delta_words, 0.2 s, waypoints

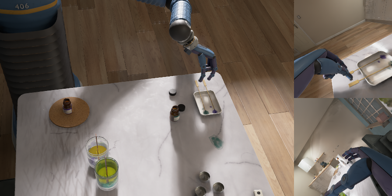R -492 886 856, 97 -9 -20, -21 -1 -98, 116, tips 15 -27 139, 23 111 142, 6 111 142, -11 111 137. L 269 1199 1232, 8 93 -36, -98 0 -21, 9, tips 16 -23 144, 15 -60 142, 6 -35 80, -9 -32 71. Camera 1243, 2 73 68, 100 -2 0

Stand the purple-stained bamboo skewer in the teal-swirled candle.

R right 0 tipaway 0 L down 12 near 6 tipaway 0 close 4t499500499i499500500m500501500r500500500
